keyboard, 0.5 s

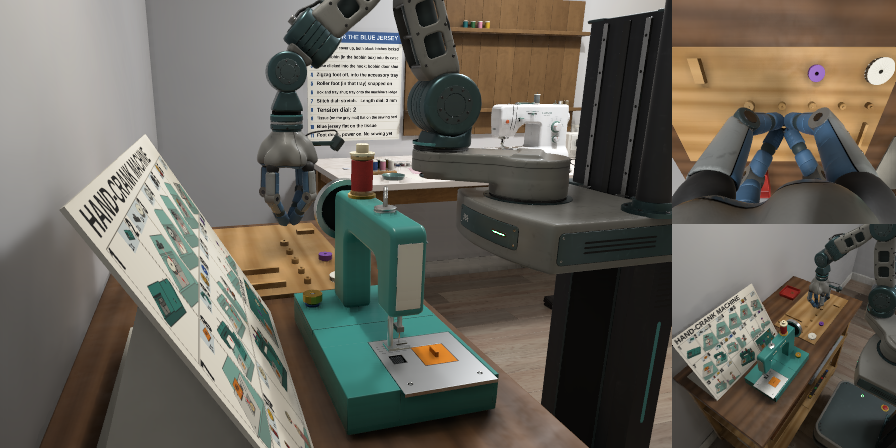R -91 236 952, -1 100 0, -49 0 -87, 7, tips 0 -13 158, 13 0 158, 0 13 158, -14 0 157. Base. Camera 324, 0 26 97, 100 0 0

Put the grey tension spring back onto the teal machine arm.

> d4 r62 s93 x7
